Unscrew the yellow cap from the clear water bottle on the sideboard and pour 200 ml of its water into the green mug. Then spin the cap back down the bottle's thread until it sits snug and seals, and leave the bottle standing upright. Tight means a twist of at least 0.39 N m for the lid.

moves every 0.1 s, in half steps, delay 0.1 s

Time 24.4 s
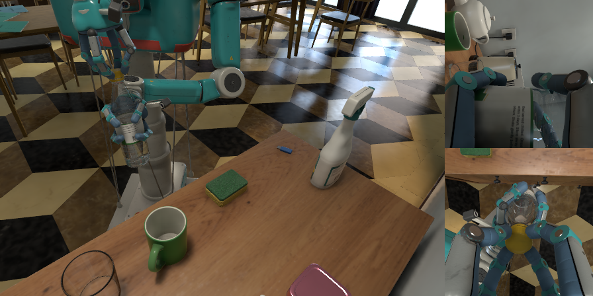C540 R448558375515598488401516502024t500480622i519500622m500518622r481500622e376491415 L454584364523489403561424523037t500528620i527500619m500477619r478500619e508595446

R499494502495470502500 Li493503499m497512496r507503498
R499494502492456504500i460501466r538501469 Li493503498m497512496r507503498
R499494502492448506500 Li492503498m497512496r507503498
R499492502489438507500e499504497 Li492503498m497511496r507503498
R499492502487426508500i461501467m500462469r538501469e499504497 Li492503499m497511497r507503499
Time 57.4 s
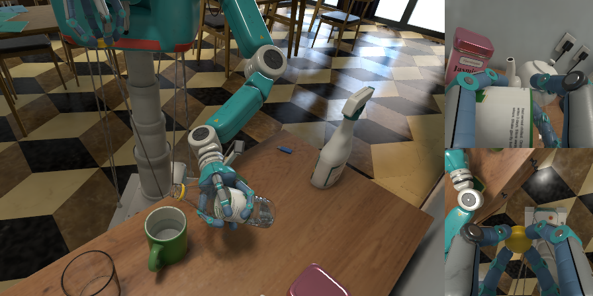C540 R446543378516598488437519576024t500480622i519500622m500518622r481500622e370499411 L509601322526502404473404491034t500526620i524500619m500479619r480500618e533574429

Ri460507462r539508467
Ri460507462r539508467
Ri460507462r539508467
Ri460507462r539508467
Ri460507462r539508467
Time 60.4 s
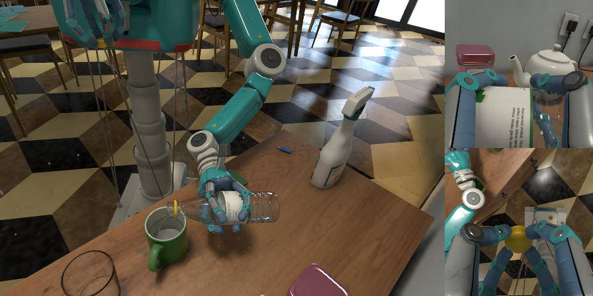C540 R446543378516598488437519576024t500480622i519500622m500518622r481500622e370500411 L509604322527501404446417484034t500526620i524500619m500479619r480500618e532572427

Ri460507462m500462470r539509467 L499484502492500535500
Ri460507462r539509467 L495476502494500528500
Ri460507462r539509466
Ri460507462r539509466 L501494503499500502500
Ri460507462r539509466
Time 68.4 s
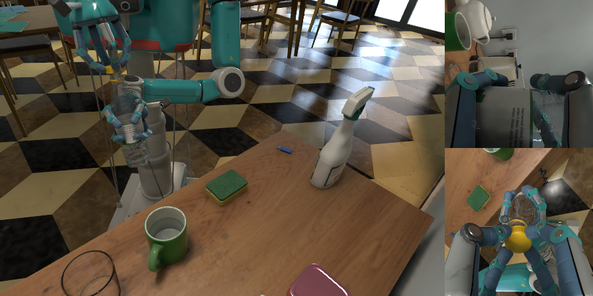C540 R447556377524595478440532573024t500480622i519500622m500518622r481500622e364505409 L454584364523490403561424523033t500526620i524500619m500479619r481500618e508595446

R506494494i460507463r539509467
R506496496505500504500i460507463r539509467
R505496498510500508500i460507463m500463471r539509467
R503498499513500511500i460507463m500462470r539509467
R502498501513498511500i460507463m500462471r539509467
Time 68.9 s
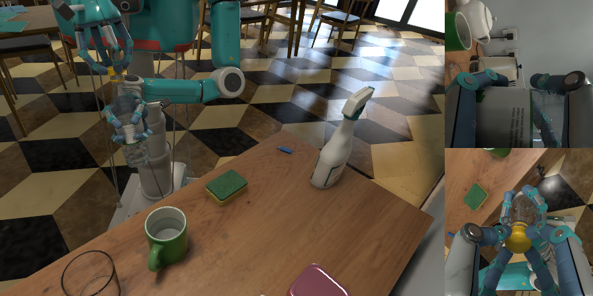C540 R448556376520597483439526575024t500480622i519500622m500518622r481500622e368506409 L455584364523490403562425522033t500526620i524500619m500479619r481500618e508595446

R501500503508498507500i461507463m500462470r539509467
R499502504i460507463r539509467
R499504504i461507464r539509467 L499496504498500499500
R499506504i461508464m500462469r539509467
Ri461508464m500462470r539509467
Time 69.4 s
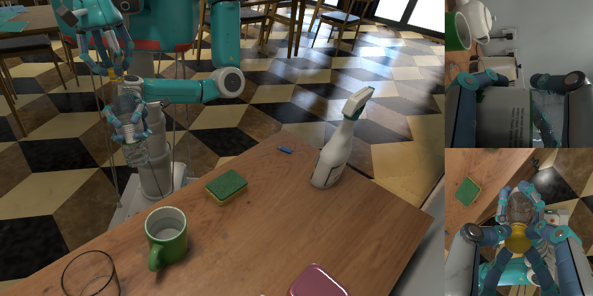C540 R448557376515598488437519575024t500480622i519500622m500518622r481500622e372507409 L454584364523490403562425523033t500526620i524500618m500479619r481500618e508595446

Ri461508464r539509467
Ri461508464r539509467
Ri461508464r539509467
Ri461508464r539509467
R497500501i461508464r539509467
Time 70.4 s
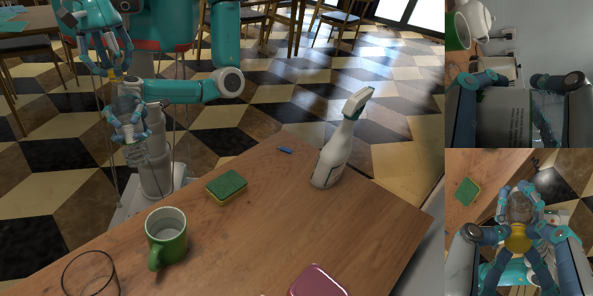C540 R447558376516598488437520575024t500480622i518500622m500518622r481500622e371507409 L454584364523489403561424523033t500525620i524500618m500479619r481500618e507595446

R506500502i461508465r539509467 L502496501
R506500500i461508465m500462470r539509467
R503500499i461508465r539509467
R501500498i461508465m500463471r539509467
R497500497i461508465r539509467
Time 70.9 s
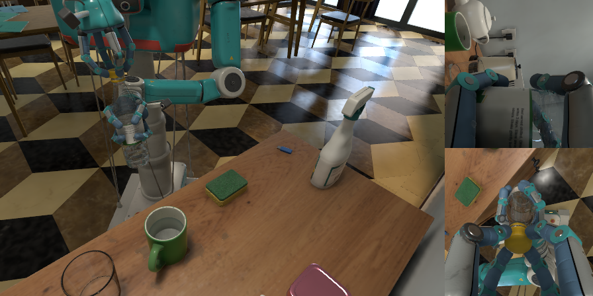C540 R448558376516598488437519575024t500480622i518500622m500518622r481500622e372507409 L455584364523489403562425523033t500525620i524500618m500479619r481500618e508595446

R496500499i461508465r539509467
R497500501i461508465m500462470r539509467
R499500504i461508465r539509467
Ri461508465r539509467
Ri461508465r539509467
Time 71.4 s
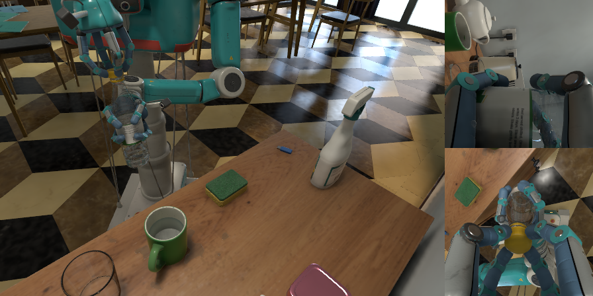C540 R448558376516598488437519575024t500480622i518500622m500518622r481500622e372507409 L454584364523489403561424523033t500525620i524500618m500479619r481500618e508595446

Ri461508465r539509467
Ri461508465r539509467
R499500502502504501500i461508465r539509467
R499500502505524498500i461508465r539509467
R501500503508548494500i461508465r539509467e499494502 Lt500485495i484500495m500521491
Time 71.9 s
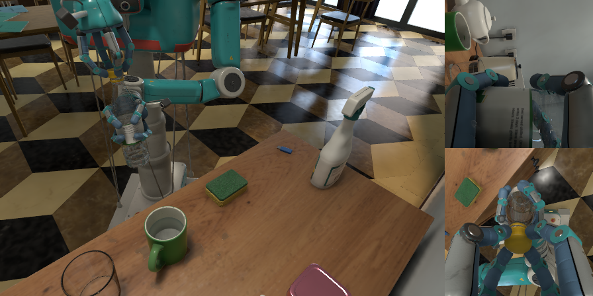C540 R448558376516598488440519578024t500480622i518500622m500518622r481500622e372507409 L454584364523489403561424523033t500525620i524500618m500479619r481500618e508595446

R501500503512572491500i461508465r539509467
R501500504516592491500i461508465r539509467
R501502504519600490500t500524486i461508465r539509467e504494501
R501502503519602490500i461508465m500462469r539509467
R501502503517602489500i461508465m500462470r539509467
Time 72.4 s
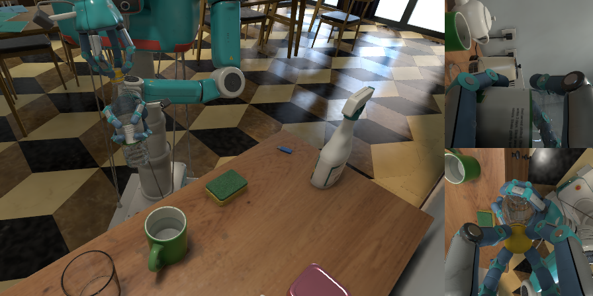C540 R448558376516598488512510599024t500480622i519500622m500518622r481500622e372506409 L454584364523489403561425523033t500525620i524500619m500479619r481500618e508595446

R501502503517602487500i461508465m500463471r539509467
R501500503519602488500i461508465r539509467e501494503
R501500503519602488500i461508465m500462470r539509467
R503500503519600490500i461508465m500462469r539509467
R501502504519600488500i461508465m500462470r539509467e504492501
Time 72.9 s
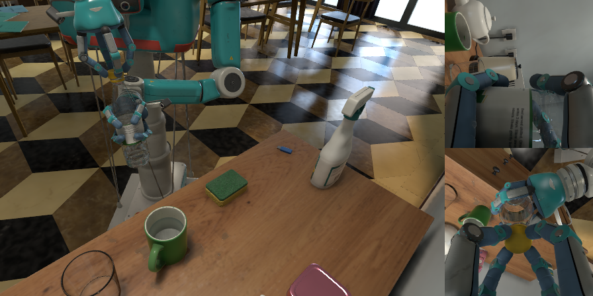C540 R448558376516598487588492547024t500480622i519500622m500518622r481500622e372504410 L455584364523489403561424523033t500525620i524500619m500480619r481500618e508595446

R501502504519602488500i461508465r539509467
R501502503519602488500i461508465m500463471r539509467
R503502503519602488500i461508465r539509467e506496502
R503502503519602488500i461508465m500462470r539509467
R501500503519600488500i461508465m500462469r539509467e503492503
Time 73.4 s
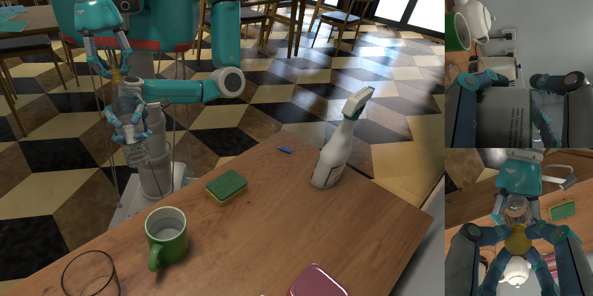C540 R448558376515598487587481455024t500480622i519500622m500518622r481500622e373502411 L455584364523489403561424523033t500525620i524500619m500480619r481500618e508595446

R501500503517600487500i461508465m500462470r539509467
R501500503517602487500i461508465m500463471r539509467
R501502503517600487500i461508465m500462470r539509467e501492503
R501502503515590488500i461508465r539509467
R501502503514576490500i461508465r539509468 L499496502500500500500
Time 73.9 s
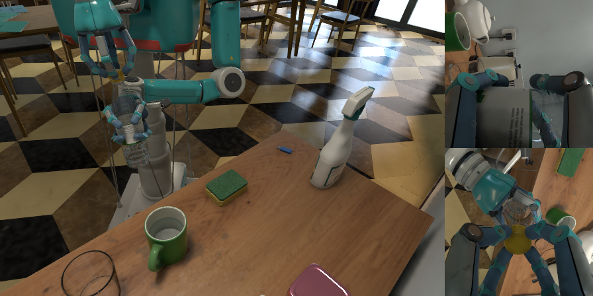C540 R448558375515598488512486402024t500480622i519500622m500518622r481500622e374499411 L455584364523489403561425523033t500525620i524500619m500480619r481500618e508595446

R501502503512558491500i461508465m500463471r539509467
R501502503508544494500i461508465m500462470r539509467e501492504
R503500503506538494500i461508466m500463471r539509468
R502500505506536494500i461508465r539509467
R501500504506536496500i461508465r539509467
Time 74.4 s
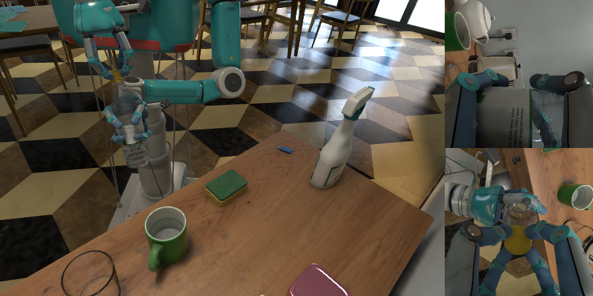C540 R448558375516598488464494407024t500480622i519500622m500518622r481500622e374497412 L455584364522489403561425523033t500525620i524500619m500480619r481500618e508595446

R501502503506536496500i461508466m500463472r539509468
R503502503506536496500i461508466r539509467
R501500503508538494500i461508466m500464473r539509467
R501500503508538494500i462508466m500464474r539509467
R501500503506538496500i461508466m500462470r539508467
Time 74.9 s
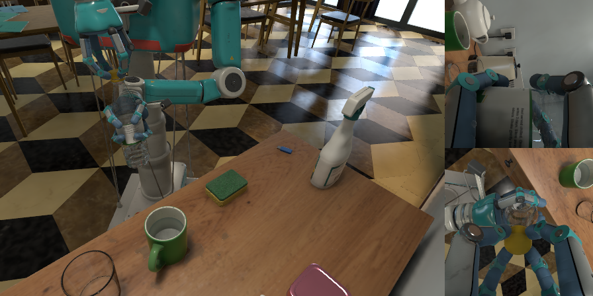C540 R448559375516598488436501424025t500480622i519500622m500517622r481500622e375496412 L454584364522488403562425523033t500525620i524500619m500480619r481500618e508595446

R501500504506538496500i461508466r539508467
R502500505506536494500i462508466r539509467e501492503
R502500505506528496500t500525485i462508466m500461468r539508467
R503500503505520498500i462508467m500464471r539508467
R503500503503516497500t500526484i463508468m500465473r539508467
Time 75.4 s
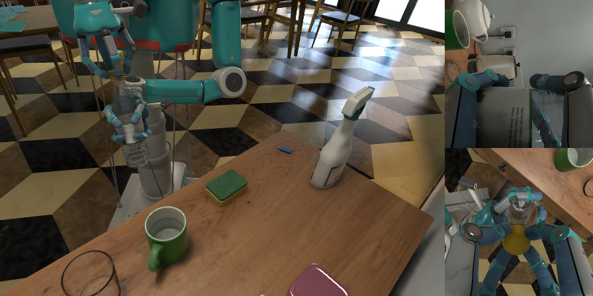C540 R448559375515598488417506444024t500478623i518500621m500516621r481500622e375495413 L454584364521488403562425522033t500525620i524500619m500480619r481500618e509595446

R502500505503516497500i463508468m500465472r539508467
R502498505503516497500i463508468m500464472r539508467
R499496502500498500500i463508468r539508467 L499496502500500500500
Ri463508468r539508467
Ri463508468m500464471r539508467
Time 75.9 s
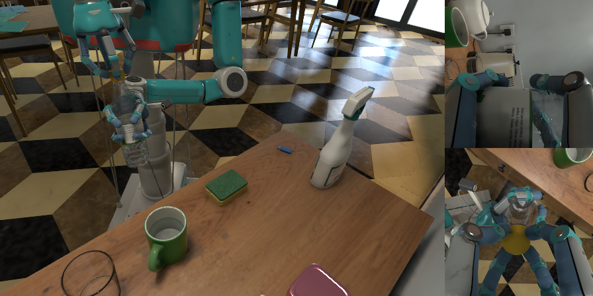C540 R448559375516598488415507447024t500478623i518500621m500515621r481500622e375495413 L454584364519488402563425521032t500525620i524500619m500480619r481500618e510595446

Rt500527483i463508468r539508467
R501498503i463508469m500465472r539508467
Rt500520489i470506479m500473482r531506478
Rt500506498i490502496m500491496r510502496
Rt500499500i501500500m500501500r499500500
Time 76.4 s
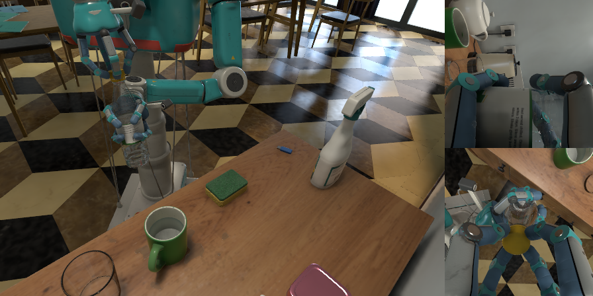C540 R448559375516598488415507448025t500478623i518500621m500516621r481500622e375495413 L454584364520488403562425521033t500525620i524500619m500480619r481500618e509595446

Rt500498500i502500500m500502500r499500500
Rt500497500i503500500m500502500r498500500
Rt500496500i504500500m500504500r496500500
Rt500492500i510500501m500513501r490500500
Rt500495500m500513501
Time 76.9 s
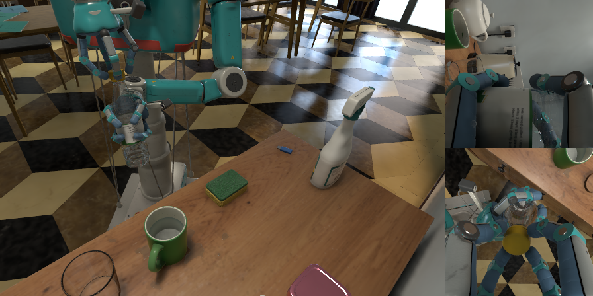C540 R448559375516598488415507448034t500472623i523500622m500520622r476500623e375495413 L454584364520488403562425522032t500525620i524500619m500480619r481500618e509595446

Ri507500501m500509501
hold
R499492502
R496470505 Lt500485494m501520492r515500494
R491446507i501500500
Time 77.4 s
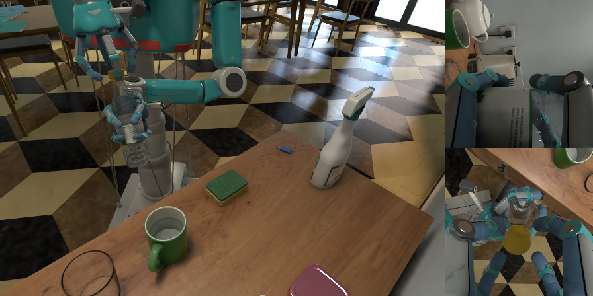C540 R448558375516598488415507449049t500468623i531500623m500531623r468500623e375495413 L454584364521489403562425522032t500525620i524500619m500480619r481500618e509595446

R488432510
R490430511 L506496500
R490438509 L527498490502498501500
R493450508e493472513 L552500478503496503500
R496472505 L570500470502496505500
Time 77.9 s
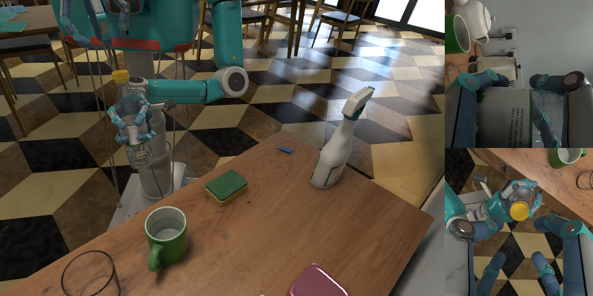C540 R445541378516598488415508449049t500468623i532500623m500531623r468500623e371487415 L458584363522489403562425522032t500525620i524500619m500479619r481500618e510595446

L580498467502496505500
L588500462502494505500
L593500459504494506500
L595498460505494504500
L595498462504494506500e553474496
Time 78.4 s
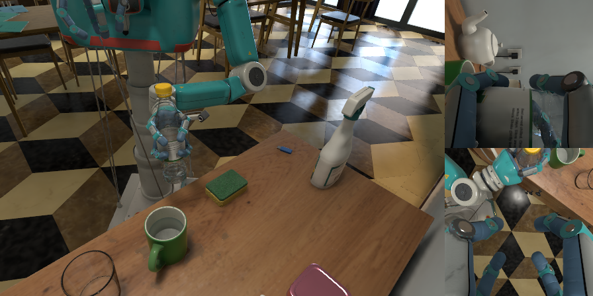C540 R445539378516598488415508449049t500468623i532500623m500531623r468500623e371485416 L482585352527494404565427523032t500525620i524500619m500479619r481500618e524591446

L595500462504492506500
L593500459502492505500
L591500460502494505500
L590500462505496504500
L588502463505494504500
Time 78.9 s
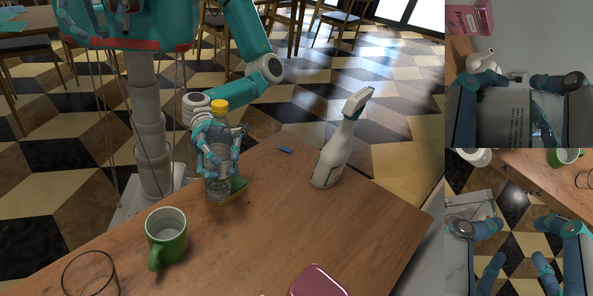C540 R445539378516598488415508449049t500468623i532500623m500531623r468500623e371485416 L507587341533498405567430524032t500525620i524500619m500479619r481500618e536585445

L585504465502494505500
R499496502 L582508466502494505500
L580512467504494506500
L575520469
L564528474503496503500
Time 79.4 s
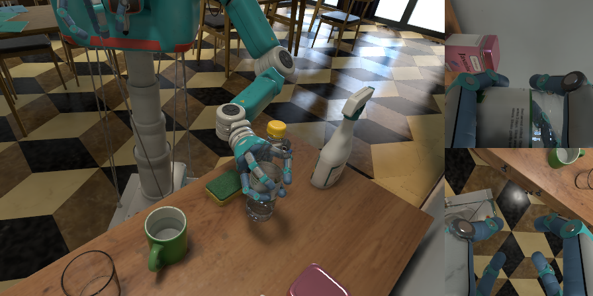C540 R445539378516598488415508449049t500468623i532500623m500531623r468500623e371485416 L531590330537503407568432526032t500525620i524500619m500479619r481500618e543579444

L539544486e493498489
L515554495
L504550499
L501538503
L499526504
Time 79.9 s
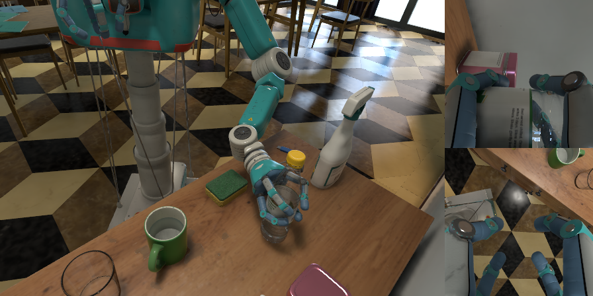C540 R445539378516598488415508449049t500468623i532500623m500531623r468500623e371485416 L538603327539504408569432526032t500525620i524500619m500479619r481500618e540579442

L499516502
L499510502t500486495m501521491
L499506502
hold
hold
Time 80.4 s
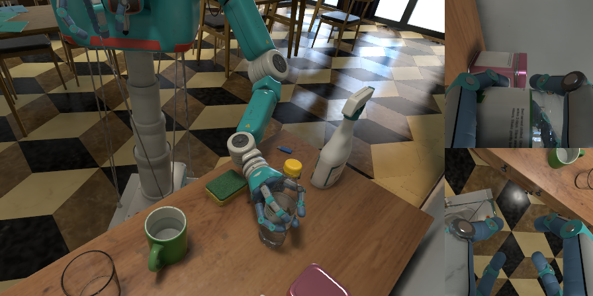C540 R445539378516598488415508449049t500468623i532500623m500531623r468500623e371485416 L538607327539504408569432526032t500525620i524500619m500479619r481500618e538581441

hold
Lt500490497i489499497m500515495r510500497
Lt500497499i497500499m500505499r503500499
Lt500501500i501500500m500499500r499500500
Lt500501500i501500500m500499500r499500500
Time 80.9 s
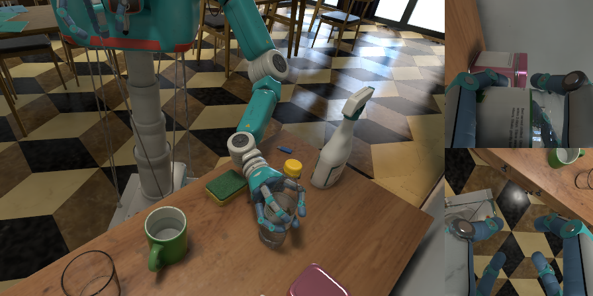C540 R445539378516598488415508449049t500468623i532500623m500531623r468500623e371485416 L538607327539504408569432526036t500527620i525500619m500478620r480500619e538581441

Lt500502500i502500500m500499500r498500500
Lt500503500i503500500m500497500r497500500
Lt500514502i515500503m500482502r482500503
Lt500526501i528500503m500469501r468500503
Lt500537499i539500500m500458498r457500500
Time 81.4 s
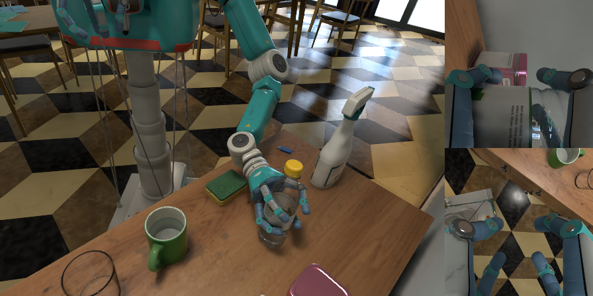C540 R445539378516598488415508449049t500468623i532500623m500531623r468500623e371485416 L538607327539504408569432526060t500539622i537500622m500465622r466500621e538581441

Lt500531498i537500497m500466498r461500497
Lt500517500i520500499m500480500r478500499
Lt500505501i506500501m500493501r494500501
hold
hold
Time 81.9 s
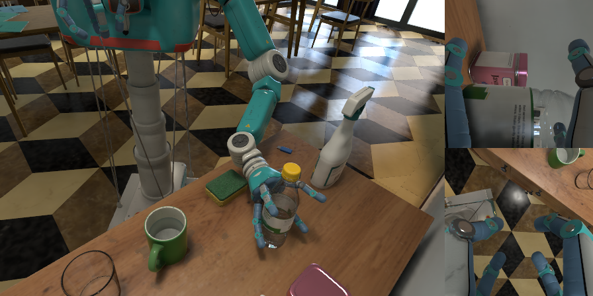C540 R445539378516598488415508449049t500468623i532500623m500531623r468500623e371485416 L538607327539504408569432526126t500573623i575500622m500426622r425500622e538581441

Lr502500501
Li499500500
L500496506
L495494526500498500500
L489488547
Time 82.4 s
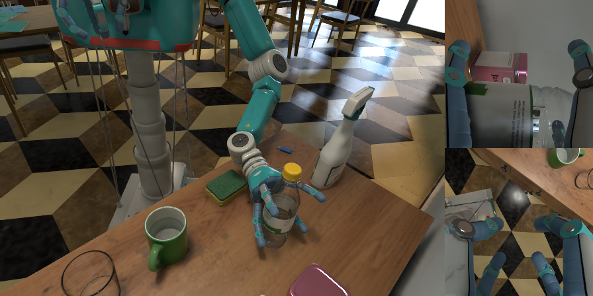C540 R445539378516598488415508449049t500468623i532500623m500531623r468500623e371485416 L538607328539504408569432526126t500573623i573500623m500427623r427500623e538581442

L483482560
L478480562504504501500
L476476560514514503500
L477472553524522504500
L480472544528528506500
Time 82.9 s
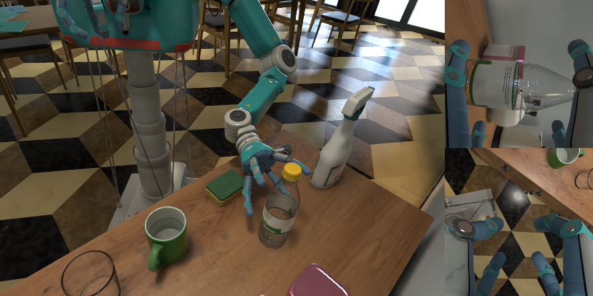C540 R445539378516598488415508449049t500468623i532500623m500531623r468500623e371485416 L532603344533512406571432516126t500573623i573500623m500427623r428500623e547581454

L483476534531530507500
L483482530535526508500
L481486529536522511500
L481492529538516514500
L480498531541510517500
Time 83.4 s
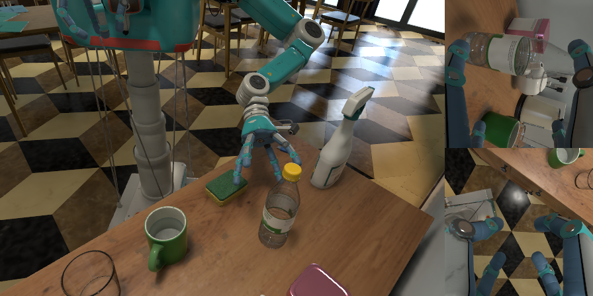C540 R445539378516598488415508449049t500468623i532500623m500531623r468500623e371485416 L527599353509544410576439477126t500573623i573500623m500427623r428500623e564563457

L478502531543506517500
L478506531543502517500
L479508529543500517500
L479510529541500517500
L479512529541502517500
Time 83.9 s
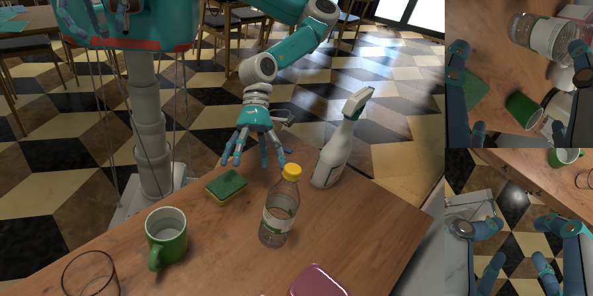C540 R445539378516598488415508449049t500468623i532500623m500531623r468500623e371485416 L521602362496575434582465456126t500573623i573500623m500427623r428500623e568547451

L479514529541504515500
L480514525540512512500
L484512522535518508500
L489510519526524505500
L493508514520526503500
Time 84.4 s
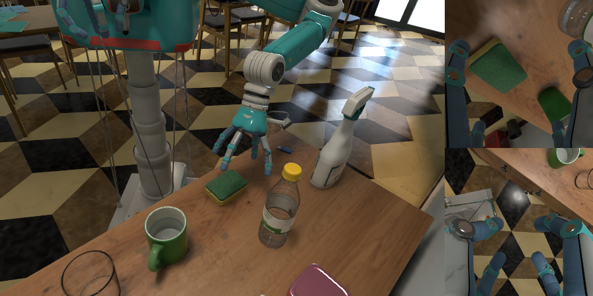C540 R445539378516598488415508449049t500468623i532500623m500531623r468500623e371485416 L516607369483592466579492439126t500573623i573500623m500427623r428500623e567542445

L496506511515524501500
L497504508511518500500
L497500503504510499500
L499498502
hold
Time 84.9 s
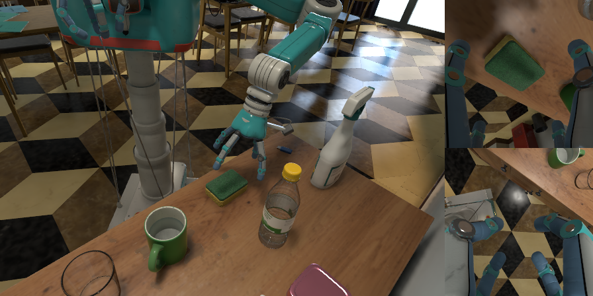C540 R445539378516598488415508449049t500468623i532500623m500531623r468500623e371485416 L515609371477595479568500427126t500573623i573500623m500427623r428500623e565542442

hold
hold
L499498502
hold
hold
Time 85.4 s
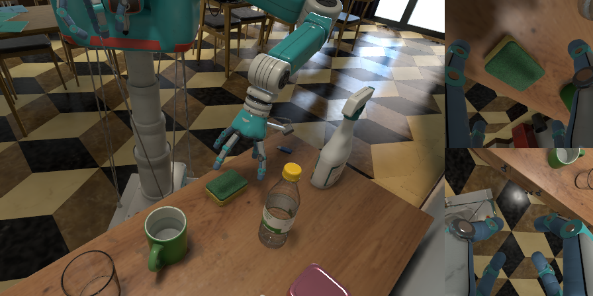C540 R445539378516598488415508449049t500468623i532500623m500531623r468500623e371485416 L515609371477595479568500427126t500573623i573500623m500427623r428500623e565542442

hold
hold
hold
hold
hold
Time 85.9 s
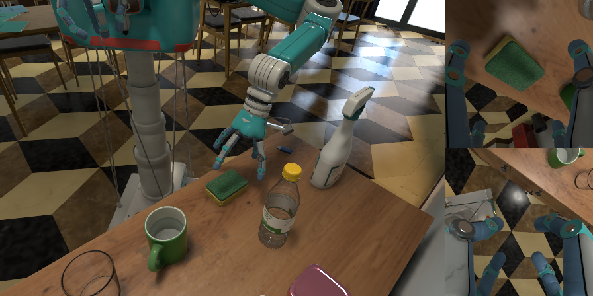C540 R445539378516598488415508449049t500468623i532500623m500531623r468500623e371485416 L515609371477595479568500427126t500573623i573500623m500427623r428500623e565542442

hold
hold
hold
hold
hold
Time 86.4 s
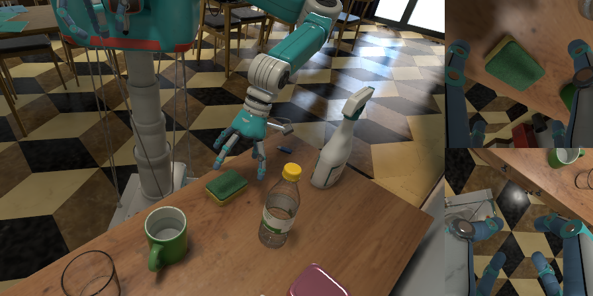C540 R445539378516598488415508449049t500468623i532500623m500531623r468500623e371485416 L515609371477595479568500427126t500573623i573500623m500427623r428500623e565542442

hold
hold
hold
hold
hold
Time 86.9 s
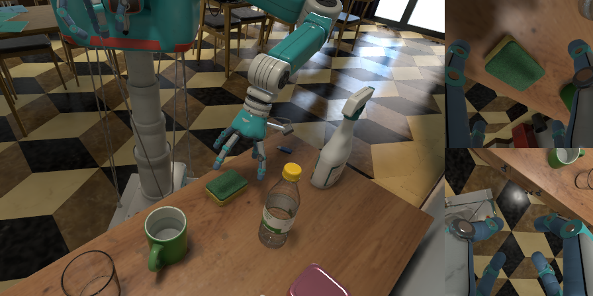C540 R445539378516598488415508449049t500468623i532500623m500531623r468500623e371485416 L515609371477595479568500427126t500573623i573500623m500427623r428500623e565542442

hold
hold
hold
hold
hold
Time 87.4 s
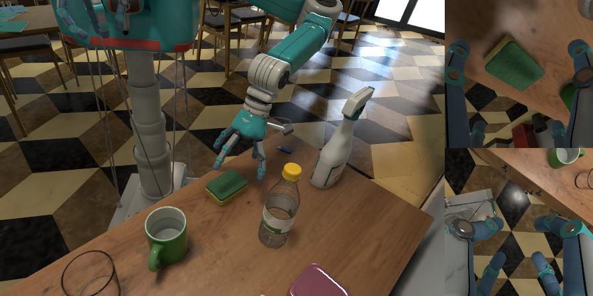C540 R445539378516598488415508449049t500468623i532500623m500531623r468500623e371485416 L515609371477595479568500427126t500573623i573500623m500427623r428500623e565542442

hold
hold
hold
hold
hold
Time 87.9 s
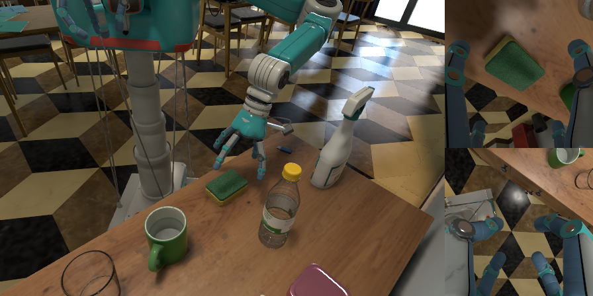C540 R445539378516598488415508449049t500468623i532500623m500531623r468500623e371485416 L515609371478595479568500427126t500573623i573500623m500427623r428500623e565542442

hold
hold
hold
hold
hold
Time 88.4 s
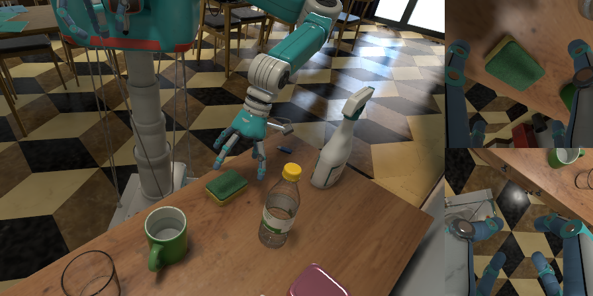C540 R445539378516598488415508449049t500468623i532500623m500531623r468500623e371485416 L515609371477595479568500427126t500573623i573500623m500427623r428500623e565542442

hold
hold
hold
hold
hold
